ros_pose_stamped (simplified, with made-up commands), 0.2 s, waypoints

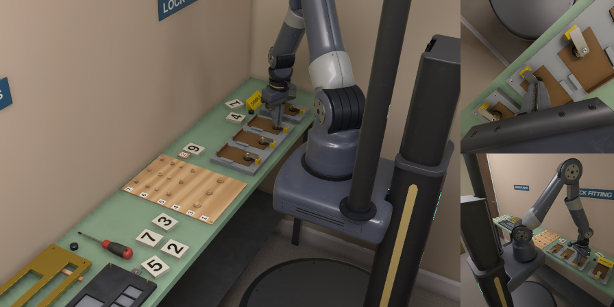R 326 -253 43, 0 1 -100, 42 91 0, 6. Base. Camera -260 1253 1008, 37 -74 -57, -89 -46 2
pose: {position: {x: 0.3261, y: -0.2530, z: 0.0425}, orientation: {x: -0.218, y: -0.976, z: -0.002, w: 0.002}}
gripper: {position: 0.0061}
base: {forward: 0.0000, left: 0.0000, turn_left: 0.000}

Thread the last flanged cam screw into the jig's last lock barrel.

pose: {position: {x: 0.3256, y: -0.2530, z: 0.0422}, orientation: {x: -0.217, y: -0.976, z: -0.003, w: 0.003}}
gripper: {position: 0.0211}
base: {forward: 0.0000, left: 0.0001, turn_left: 0.000}
